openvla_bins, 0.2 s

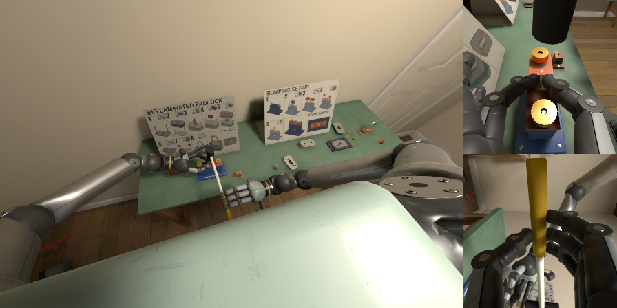R -18 173 568, -95 26 -16, 4 -42 -91, 12, tips 0 -16 145, 23 15 146, 0 13 146, -23 12 147. L -118 41 731, 92 2 39, 18 86 -48, 1, tips 0 11 145, 23 -81 144, 0 -8 147, -23 -78 145. Base. Head -16 58. Camera 1600, 0 -52 -85

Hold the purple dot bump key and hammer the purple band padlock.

128 129 127 128 128 128 0 128 128 128 128 128 128 128 128 128 128 128 128 128 128 127 128 128 128 1 128 127 130 128 128 128 128 128 128 128 128 128 128 128 128 128 128
